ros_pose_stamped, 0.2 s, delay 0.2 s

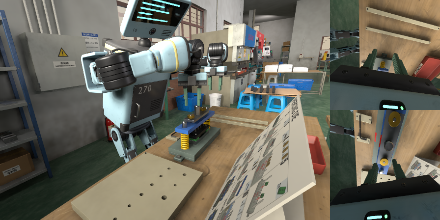R 423 -79 205, 0 0 -100, 86 51 0, 40. L 373 243 212, 1 0 -100, 100 7 1, 45. Base. Camera 784 -653 377, -64 71 -28, 75 66 -6
right_pose: {position: {x: 0.4231, y: -0.0790, z: 0.2051}, orientation: {x: 0.494, y: 0.870, z: -0.002, w: 0.002}}
right_gripper: {position: 0.0399}
left_pose: {position: {x: 0.3727, y: 0.2433, z: 0.2124}, orientation: {x: 0.681, y: 0.733, z: 0.003, w: 0.001}}
left_gripper: {position: 0.0447}
base: {forward: 0.0000, left: 0.0000, turn_left: 0.000}

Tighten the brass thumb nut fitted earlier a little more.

right_pose: {position: {x: 0.4215, y: -0.0529, z: 0.2113}, orientation: {x: 0.074, y: 0.997, z: -0.005, w: 0.001}}
left_pose: {position: {x: 0.3731, y: 0.2431, z: 0.2123}, orientation: {x: 0.681, y: 0.732, z: 0.004, w: 0.000}}
base: {forward: 0.0000, left: -0.0001, turn_left: 0.000}
